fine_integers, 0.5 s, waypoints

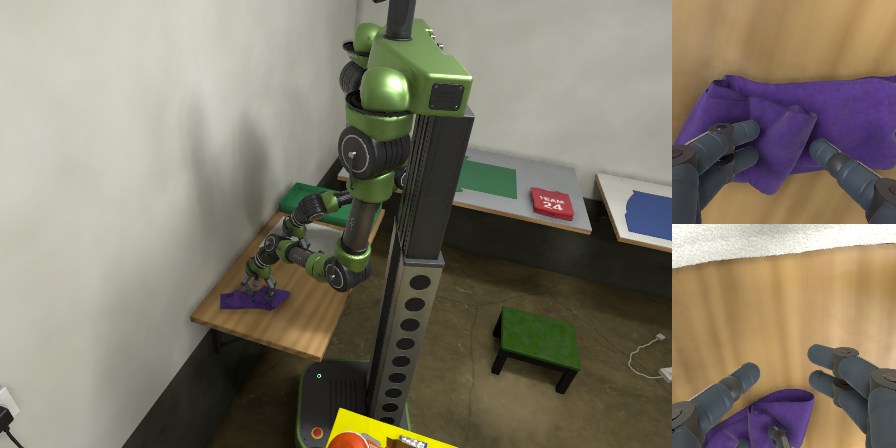R 279 -198 916, 0 0 -100, -94 34 0, 38, tips 0 -28 146, 12 27 147, -12 27 146. L 391 -55 835, 0 0 -100, 100 -9 0, 40, tips 0 29 145, 12 -28 147, -12 -28 146. Base. Camera 191 1087 1959, -4 -82 -57, -100 0 7
27899,-19775,91586,18042,-25701,64,3790,0,-2800,14565,1152,2707,14690,-1152,2693,14641,39121,-5540,83490,23156,21208,73,4005,0,2931,14539,1152,-2781,14666,-1151,-2788,14633,0,0,0

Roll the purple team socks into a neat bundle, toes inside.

28191,-17443,91348,17639,-26011,284,3978,0,-2900,14565,1151,2729,14689,-1152,2762,14704,38707,-2812,87905,22865,21536,65,4029,0,3009,14502,1151,-2780,14673,-1151,-2862,14635,-13,-1,1
